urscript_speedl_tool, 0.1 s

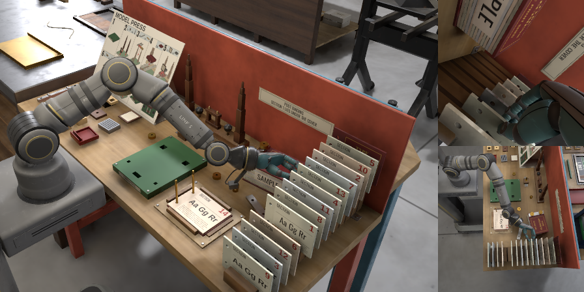R 221 745 865, 76 17 -63, 63 0 77, 0, tips 13 34 104, 17 45 105, 4 46 105. Base. Camera 1765, 2 60 80, 100 -3 0

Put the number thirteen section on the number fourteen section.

speedl(in_tool([-0.055, 0.002, -0.028, 0.00, 0.00, 0.00]), a=5)
rq_move(255)
set_thumb([0.000, 0.000, 0.000])
set_index([-0.005, -0.010, -0.002])
set_middle([0.000, 0.000, 0.000])
set_base([0.000, 0.000, 0.00])
